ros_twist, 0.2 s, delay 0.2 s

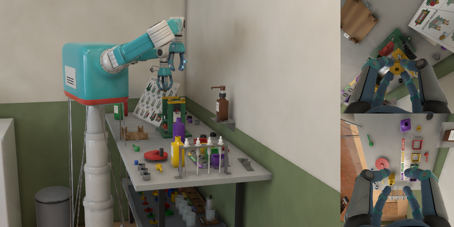R 306 -351 418, -1 0 -100, 48 -88 0, 41, tips 0 -27 124, 27 0 123, 0 27 123, -27 0 123. L 447 44 254, 0 -1 -100, 22 98 -1, 23, tips 0 17 123, 18 0 122, 0 -19 123, -18 0 122. Base. Camera -753 -2230 646, 47 86 -21, 88 -48 0

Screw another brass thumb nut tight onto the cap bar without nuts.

right_twist: {linear: {x: 0.000, y: 0.000, z: 0.000}, angular: {x: 0.00, y: 0.00, z: 0.00}}
right_gripper: {position: 0.041}
right_thumb: {thumb_x: 0.000, thumb_y: 0.000, thumb_z: 0.000}
right_index: {index_x: 0.000, index_y: 0.000, index_z: 0.000}
right_middle: {middle_x: 0.000, middle_y: 0.000, middle_z: 0.000}
right_ring: {ring_x: 0.000, ring_y: 0.000, ring_z: 0.000}
left_twist: {linear: {x: 0.008, y: 0.016, z: -0.018}, angular: {x: 0.06, y: 0.02, z: 0.00}}
left_gripper: {position: 0.008}
left_thumb: {thumb_x: 0.000, thumb_y: 0.000, thumb_z: 0.000}
left_index: {index_x: 0.000, index_y: 0.000, index_z: 0.000}
left_middle: {middle_x: 0.000, middle_y: 0.000, middle_z: 0.000}
left_ring: {ring_x: 0.000, ring_y: 0.000, ring_z: 0.000}
cmd_vel: {linear: {x: 0.000, y: 0.000}, angular: {z: 0.00}}
